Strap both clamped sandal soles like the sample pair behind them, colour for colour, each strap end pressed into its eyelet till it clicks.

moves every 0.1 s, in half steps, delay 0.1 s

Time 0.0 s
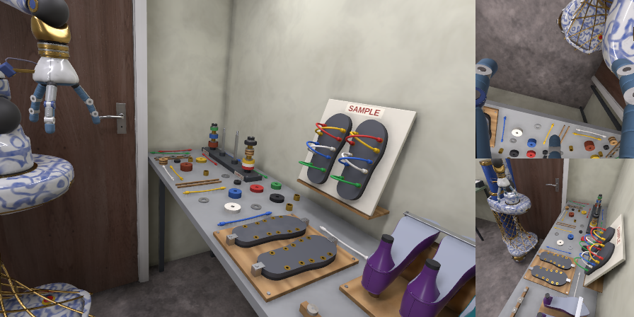C517 R390540414500600500470500595142t500418647i571541647m429541647e316463444

hold
R500494500
R500484500e500484500
R500476500e500472500
R500478500e500474500
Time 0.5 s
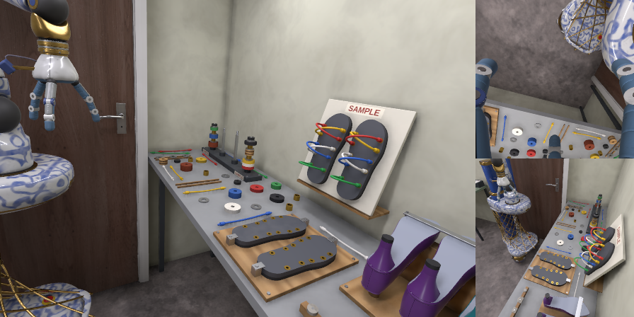C517 R390538414500600500470500595142t500418647i571541647m429541647e316462444

R500490500
hold
hold
hold
hold
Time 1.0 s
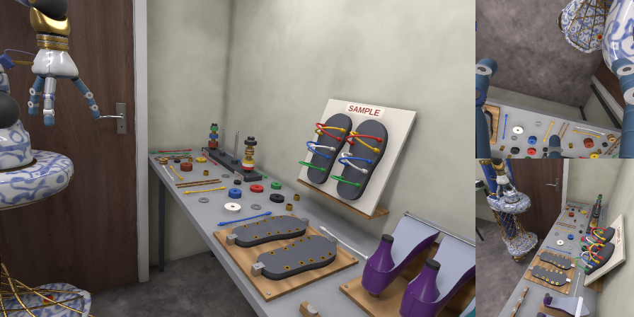C517 R390536414500600500470500595142t500418647i571541647m429541647e316459444

B504498501
B509494503
B516490506
B522486508
B528482509
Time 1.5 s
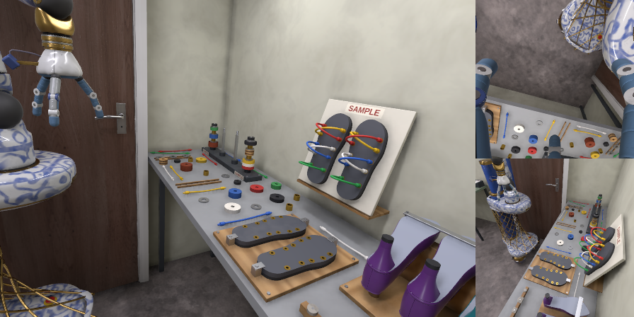C517 R394536414500600500469500595142t500418647i571541647m429541647e320459443

B532479510
B537477512
B541475514
B544472515
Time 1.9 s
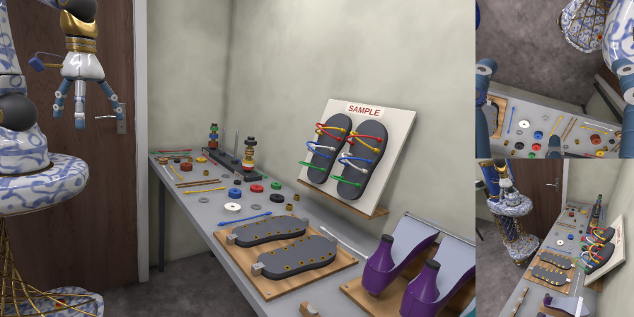C517 R410536413500600500466500594142t500418647i571541647m429541647e335459440

B548470516
B550469517
B551468517
B552467518
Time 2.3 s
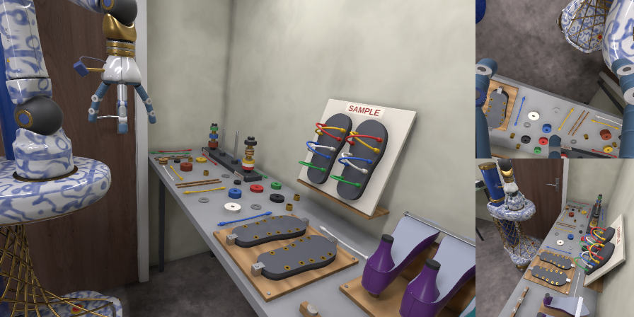C517 R433536412500600500462500593142t500418647i571541647m429541647e357459436

B552467518
B552468517
B550469516
B548471516
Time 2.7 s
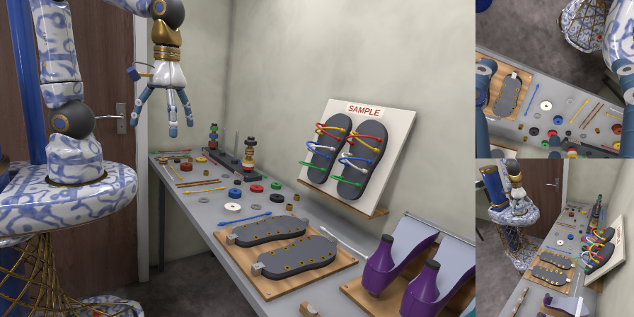C517 R459536412500600500457500590142t500418647i571541647m429541647e382459432

B545472516
B542474514
B537476512
B533479511
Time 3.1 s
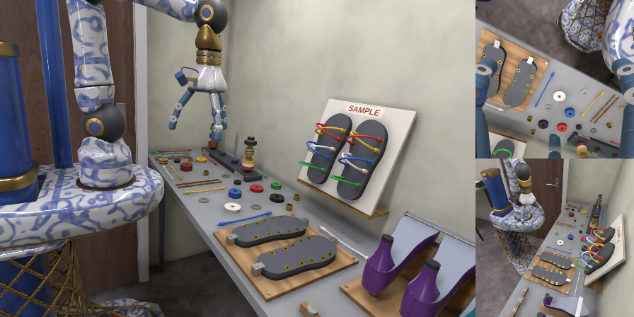C517 R482536414499600500453500588142t500418647i571541647m429541647e404459430

B528482510
B522486508
B516490505
B510494503
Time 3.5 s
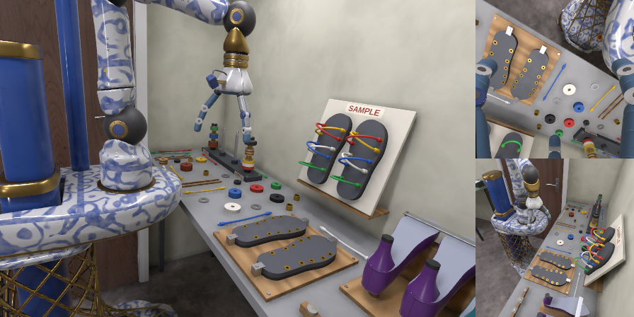C517 R497536415499600500451500587142t500418647i571541647m429541647e418459429

hold
hold
hold
hold
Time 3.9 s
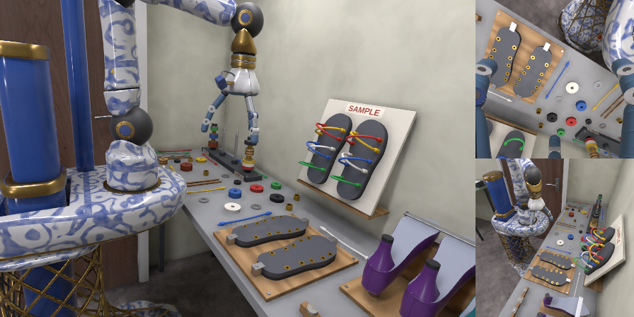C517 R500536416499600500450500587142t500418647i571541647m429541647e421459429

hold
hold
hold
R494500515t500505500i495497500m505497500
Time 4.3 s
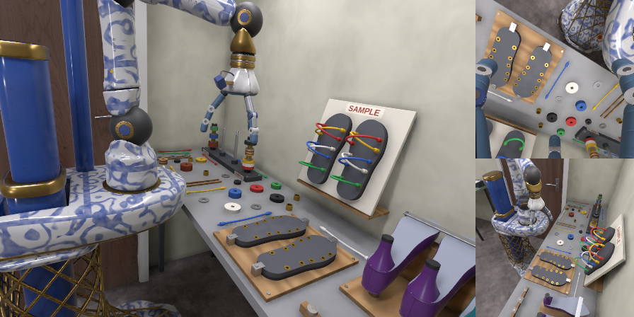C517 R500536416500600500450500587142t500418647i571541647m429541647e421459429

R487500531t500511500i491495500m509495500
R480500539t500511500i490494500m510494500
R480500542t500509499i491495499m509495499
R480500548t500507500i491495500m509495500
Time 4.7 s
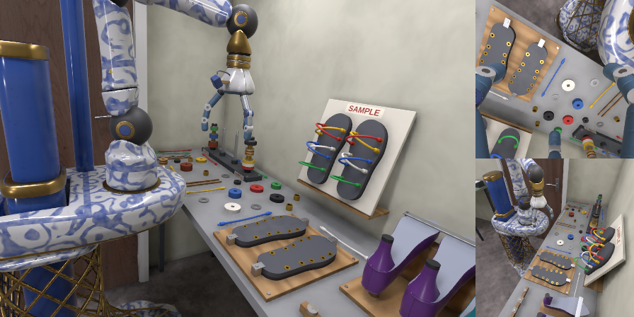C517 R497536422500600500450500587125t500429647i561535647m439535647e418459429

R476500553t500506500i490495500m510495500
R475500554t500506500i490494500m510494500
R476502556t500506500i490494500m510494500
R476502556501500502500t500507500i490494500m510494500
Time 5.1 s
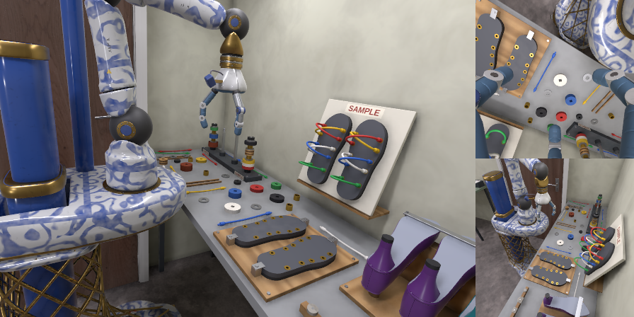C517 R492536433500600500450500587101t500438647i549529647m451529647e413460429

R476504556501498504500t500508500i490494500m510494500
R476506556499498506500t500509500i490494500m510494500
R477508557499498506500t500509500i490494500m510494500
R476508559499498508500t500509500i489494500m511494500
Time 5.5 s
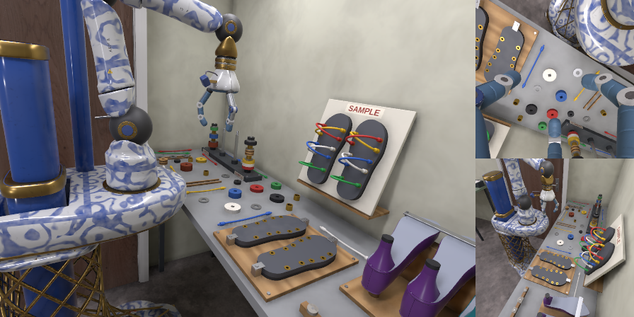C517 R487537444497600499450500586077t500447647i538522647m462522647e411460428

R474508557499496511500t500510500i489494500m511494500
R477512555499496511500t500512500i489494500m511494500
R479518553499496511500t500512500i489494500m511494500
R478520552497496513500t500512500i490494500m510494500
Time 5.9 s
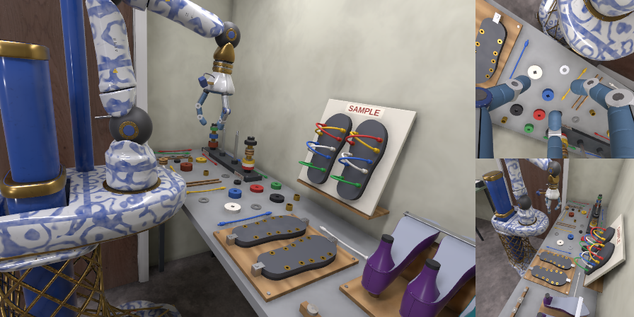C517 R482540456490599497448498585049t500461647i525515647m475515647e413460429

R478524552499496514500t500512500i495497500m505497500
R478528552499496514500t500512500i496497500m504497500
R481532549497496515500t500507500i498499499m502499499
R483536545498496517500t500509496i486492493m514492493
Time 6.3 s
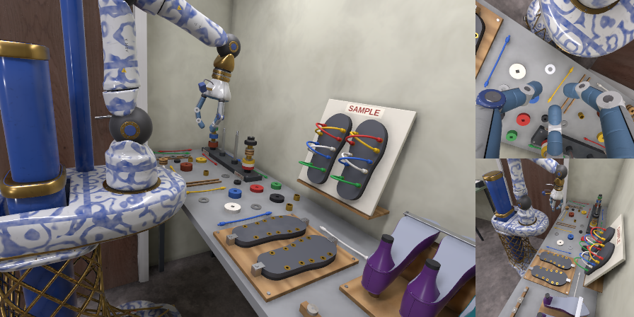C517 R477545467481598494445494584027t500476647i518510647m482510647e421459431

R484540544498494517500t500502500i499499500m501499500
R483542540498494517500t500503499i497498499m503498499
R485544538497494518500t500511496i489494494m511494494
R487550534498496520500t500502501i504502502m496502502
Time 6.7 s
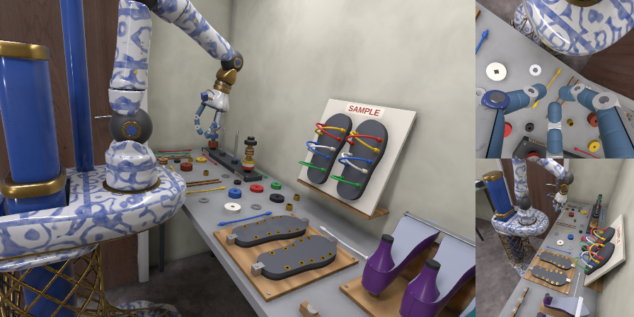C517 R473553476469595491443490582015t500481645i512507645m488507645e433459436

R490552532498496520500t500503499i497498498m503498498
R488554530498494520500t500495503i509505504m491505504
R489554527498494520500
R491556523498494520500
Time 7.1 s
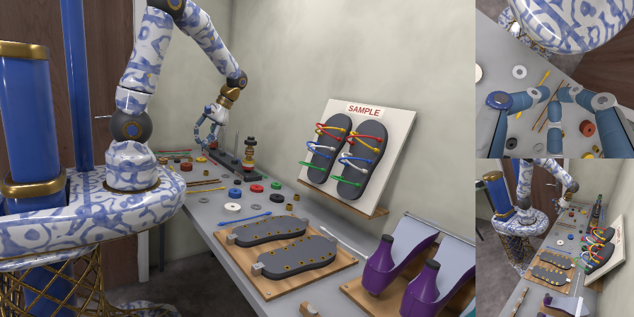C517 R470564482456589487442483580013t500483645i512507645m488507645e448462443

R494558521498494520500
R494560518499496521500e577540530
R495560517499496521500e578546529
R496560514499494521500
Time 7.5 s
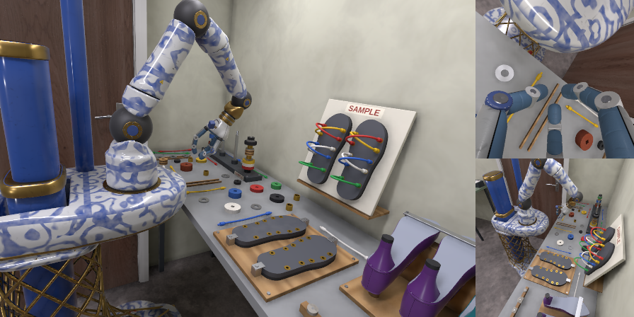C517 R469576486444581484442475578020t500482646i516509646m484509646e463469451

R497560513498494523500
R498560510498496523500
R498558507499496521500
R498554504500496518500
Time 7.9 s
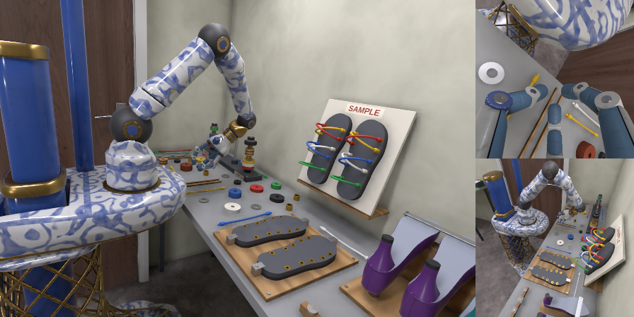C517 R468588489432570480444467576021t500482646i516509646m484509646e479481458

R500552503500496516500
R500546503500498510500
R498540501501500507500
R500534500
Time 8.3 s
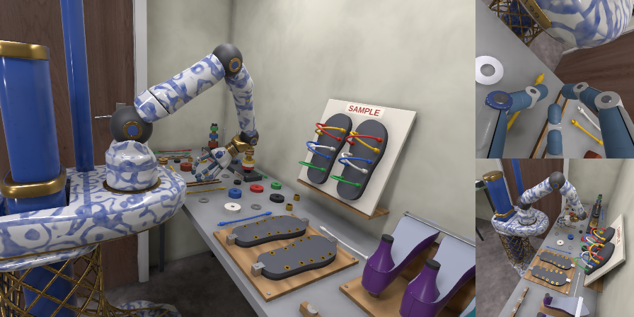C517 R467599489425563478446461575021t500482646i516509646m484509646e488493462

R500530500
R500518500500500500500
hold
hold
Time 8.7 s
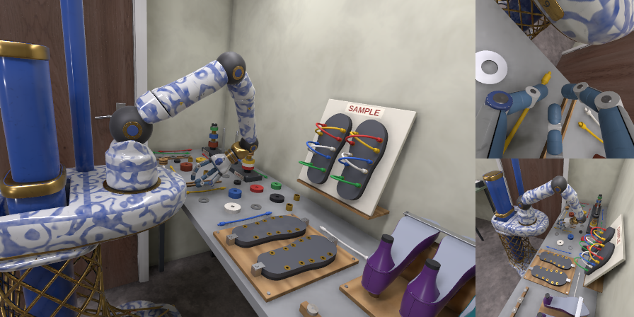C517 R467604489424561478447461575021t500482646i516509646m484509646e492498464

hold
R495510497
R488520492
R484526490
R485526491
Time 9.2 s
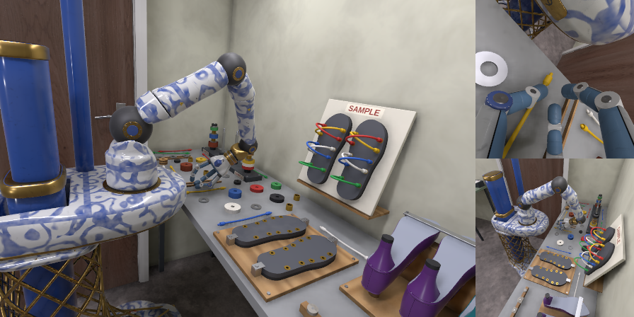C517 R466606489424561478447461575021t500482646i516509646m484509646e492499464

R486526493
R488522495
hold
R497504500
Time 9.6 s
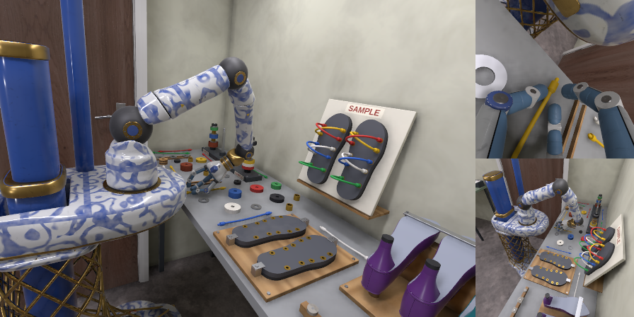C517 R463611487424561478447461575021t500482646i516509646m484509646e494502465

R500500500
hold
R500500500t500502500i498499500m502499500
R500502500t500504500i496498500m504498500
R500504500t500504500i496498500m504498500
Rt500504500i496498500m504498500
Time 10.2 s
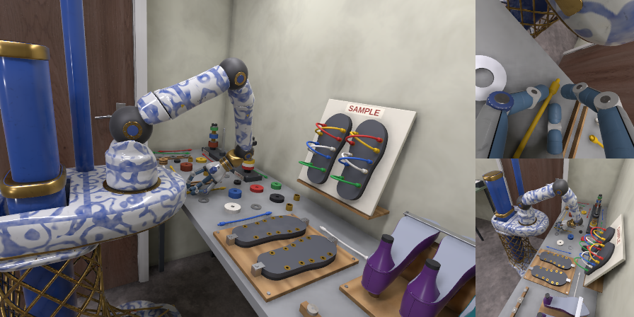C517 R463611487424562478447461575017t500484646i515508647m485508647e494502465

R500502500t500504500i496498500m504498500
R500502500t500504501i496498500m504497500
R500502500t500504501i496497500m504497500
Rt500504500i496497500m505497500
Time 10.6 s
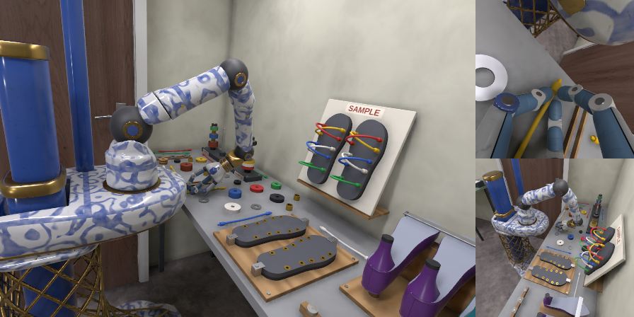C517 R463612487424562478447461575007t500489646i510506647m490506647e494502465

R500498500t500506500i495497500m506496499
R500474500t500506500i495498500m506495499
R502442499502500499500t500508498i495497499m502498498
R505414493500502497500t500503498i494496499
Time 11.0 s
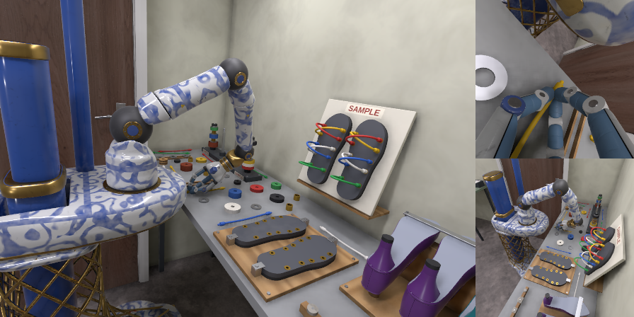C517 R463610487424562478447461575002t500491649i506504648m491507649e493501464

R511400488502506496500t500518489i481489486m522485485
R524398478503514487500t500530479i467480469m537476468
R537402470505524481500t500539468i461476451m544473451
R550416457504530473500i463476454m543473451
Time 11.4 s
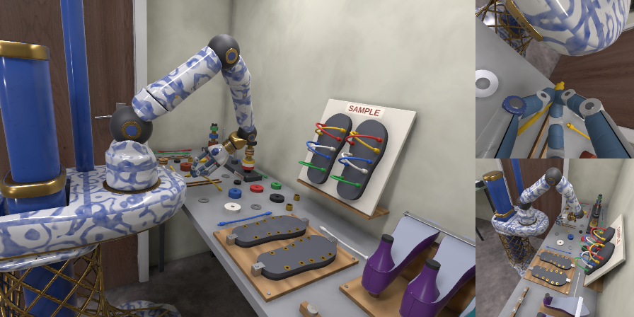C517 R466591485427566483448462577000t500493648i502503647m492506648e484485456

R559434449503532472500t500538469i463477454
R573452441500534469500
R580466437499534470500
R583478434497532471500
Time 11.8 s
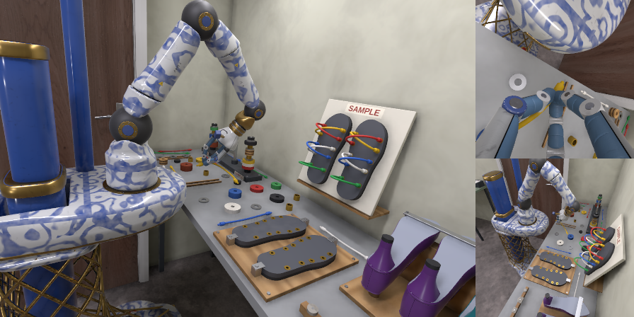C517 R478577475440580500460470587000t500493648i501503646m493506648e468470442

R582484433496528473500
R582490433494526474500
R585492433493526475500
R588494433493526475500
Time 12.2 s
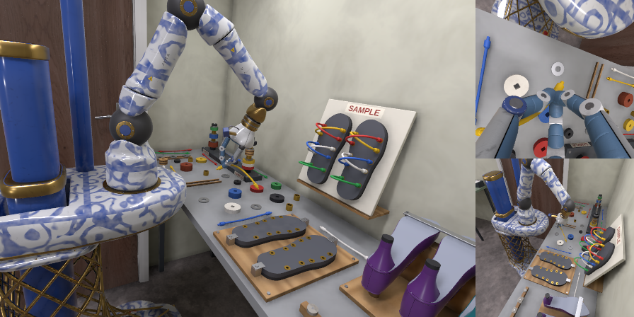C517 R496574462458590509475479594000t500493648i501503646m493506648e462466436

R585496433492524478500
R583498434492524478500
R586498435489524478500
R586498435487526477500
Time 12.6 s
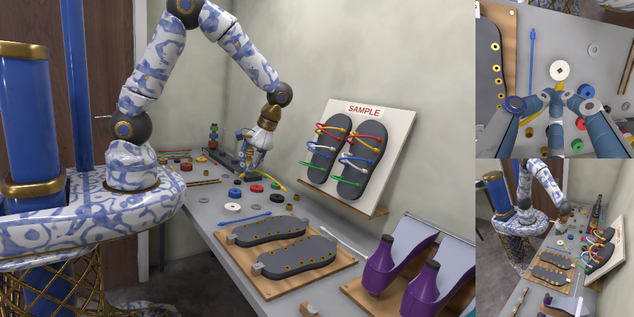C517 R514573448475596511490486598000t500493648i501503646m493506648e463466432

R585500436487526477500
R585502436484528474500
R585502436481532474500
R581504441480534475500
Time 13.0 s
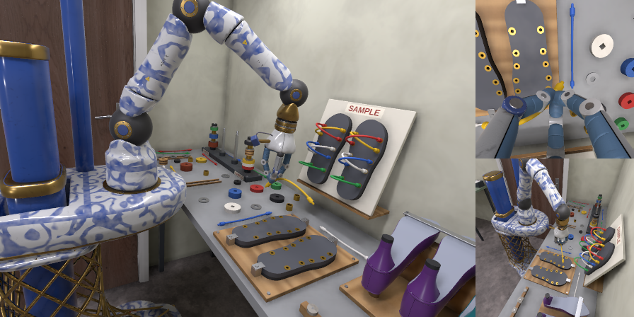C517 R532573433492600505508496600000t500493648i501503646m493506648e468468431

R577510445478534474500
R570520453476530473500
R564532458473526473500e533522537
R550554467473516476500
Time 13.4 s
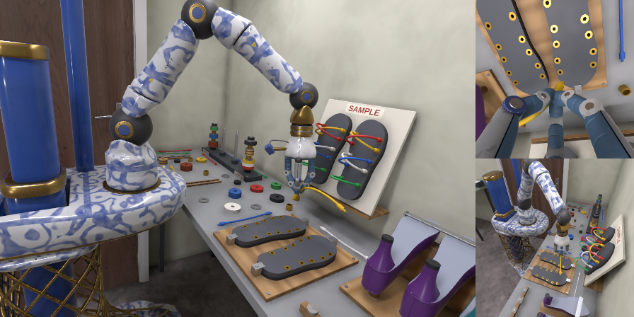C517 R548575421509599490531507595000t500493648i501503646m493506648e473472432

R536570478476506481500
R521572488484500487500
R509560495
R500536500
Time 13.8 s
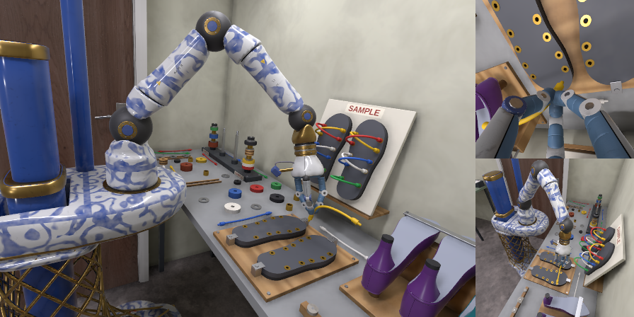C517 R557587415520594474539517590000t500493648i501503646m493506648e481478440

R498514501
hold
hold
hold
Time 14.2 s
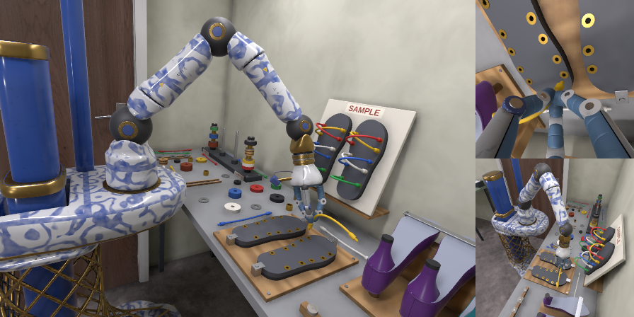C517 R557592414521594473539517590000t500493648i501503646m493506648e483480441

hold
hold
hold
hold
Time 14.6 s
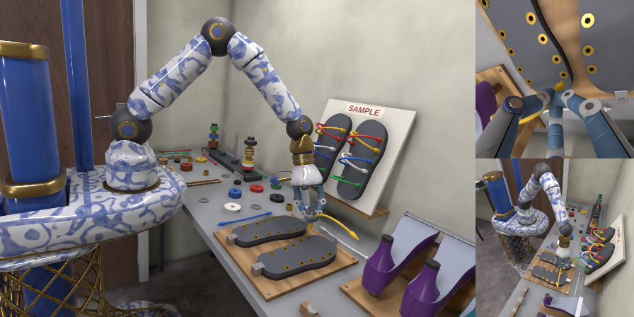C517 R557592415521594473539517590000t500493648i501503646m493506648e483480441

R496518501492500491500
R491532502486500480500
R494530502489500483500
R501518502
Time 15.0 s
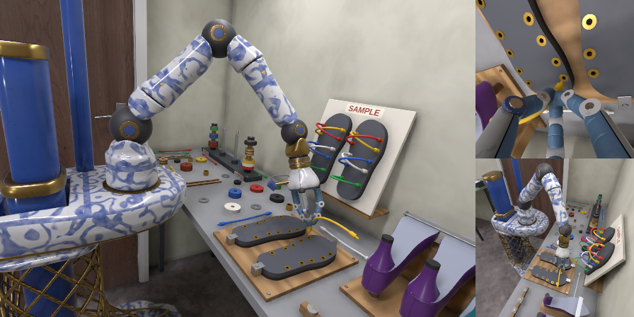C517 R556595415527591468540519590000t500493648i501503646m493506648e483481446

R507512496
R507512499
R503514500
R498516501501500502500
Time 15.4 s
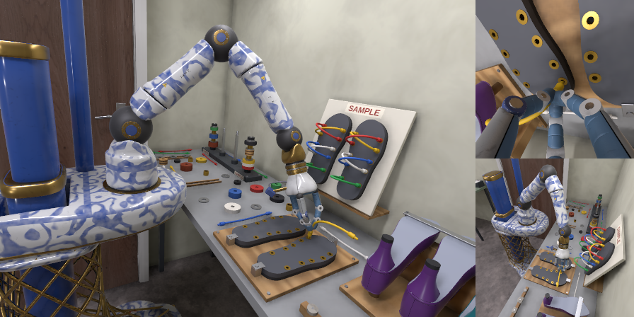C517 R557599414530589467541520589000t500493648i501503646m493506648e485483449

R497514500509500508500
R497512500518500516500i464477455
R497512497523500522500
R499512498525498524500
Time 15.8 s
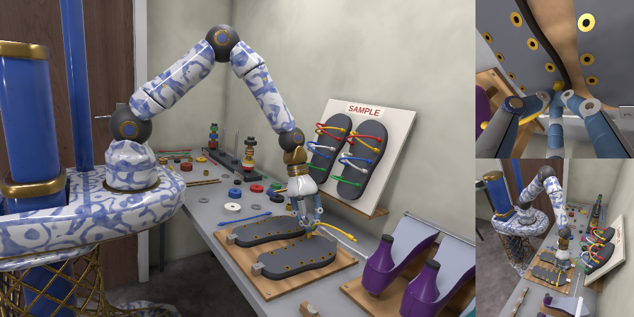C517 R557600415526592472540516590000t500493648i501502646m493506648e486483443

R498512501515498516500
R498512501508500506500
hold
hold
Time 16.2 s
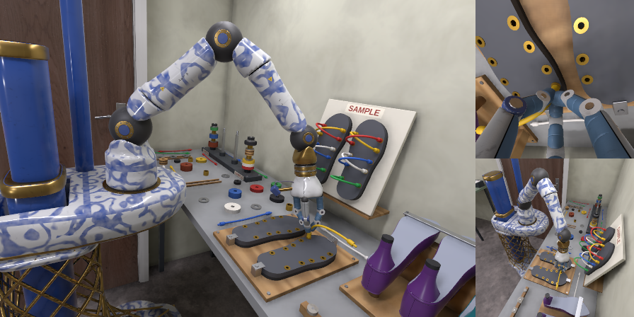C517 R557600415517597482539510592000t500493648i501502645m493506648e488483433

R499508498
hold
hold
hold
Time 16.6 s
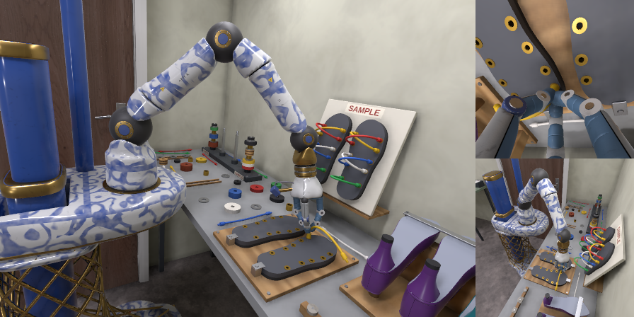C517 R557600415517597483539510592000t500493648i501502645m493506648e488484433

hold
hold
hold
hold
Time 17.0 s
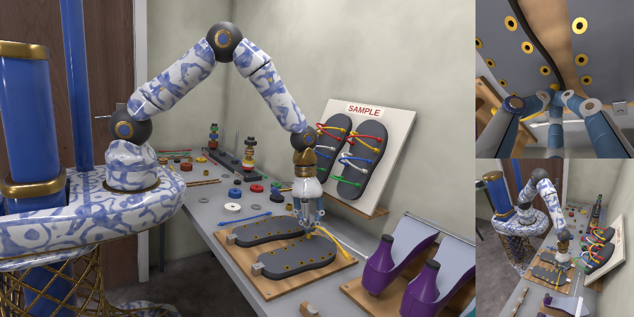C517 R557600415517597483539510592000t500493648i501502645m493506648e488484433

hold
hold
hold
R498502501i464478456m542473452
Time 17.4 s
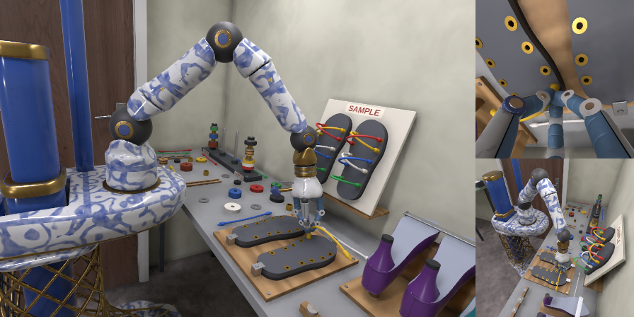C517 R557600415517597483539510592000t500493648i501502645m493506648e488484433

R500498503500500500500t500527479i473483471m534478467
R500498503t500506493i496496492m511491489
R500494500t500489499i514506501m493502498
R500470497497498500500t500487500i517509502m490505499
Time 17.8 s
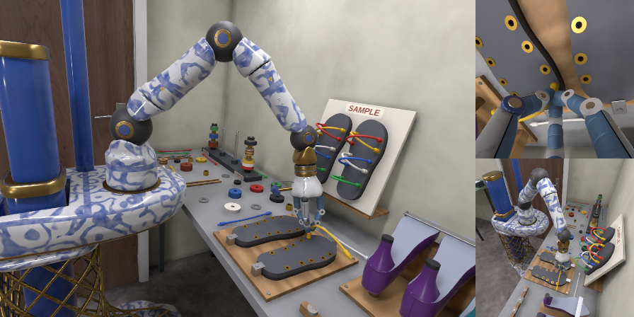C517 R557600415517597483539510592000t500492647i502502644m492506648e488483433

R502444493494494499500t500487500m489505500
R500438490485480497500t500494500i508504502m493503501
R496444485473468499500t500499500i502501501m498501501
R486452486465460498500t500502500
